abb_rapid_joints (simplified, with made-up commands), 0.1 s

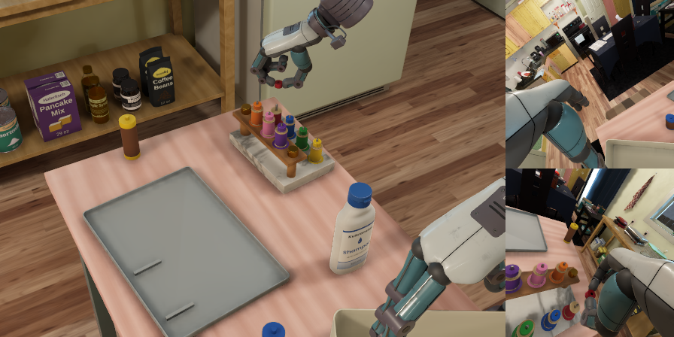R joints 75 111 -84 130 38 -52 85, 419 -627 1016, 5 -4 -100, 77 -63 7, 5, tips 24 39 133, 27 73 135, 9 55 81. L joints 105 46 -63 112 66 -97 58, 686 158 1330, 0 0 -100, -100 0 0, 119, tips 22 14 152, 30 -130 154, 6 -130 154. Torso joints 532. Base. Camera 1052 411 1886, -35 -64 -68, -88 47 2
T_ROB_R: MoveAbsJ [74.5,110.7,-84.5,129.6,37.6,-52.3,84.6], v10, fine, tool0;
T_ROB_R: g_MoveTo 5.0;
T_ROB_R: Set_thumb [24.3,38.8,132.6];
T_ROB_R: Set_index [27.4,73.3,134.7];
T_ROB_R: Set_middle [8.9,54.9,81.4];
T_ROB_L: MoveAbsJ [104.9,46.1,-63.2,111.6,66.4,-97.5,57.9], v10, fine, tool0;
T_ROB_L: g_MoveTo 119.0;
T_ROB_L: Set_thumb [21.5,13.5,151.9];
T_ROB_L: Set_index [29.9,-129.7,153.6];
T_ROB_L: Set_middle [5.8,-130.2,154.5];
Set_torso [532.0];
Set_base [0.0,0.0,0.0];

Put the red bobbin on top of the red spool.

T_ROB_R: MoveAbsJ [74.9,108.5,-89.1,128.5,32.0,-52.1,89.5], v300, fine, tool0;
T_ROB_R: g_MoveTo 0.0;
T_ROB_R: Set_thumb [24.1,40.9,132.1];
T_ROB_R: Set_index [27.2,70.9,133.7];
T_ROB_R: Set_middle [8.9,54.5,81.6];
T_ROB_L: MoveAbsJ [104.9,46.2,-63.1,111.8,66.5,-97.5,58.0], v20, fine, tool0;
Set_base [-0.1,-0.1,0.0];
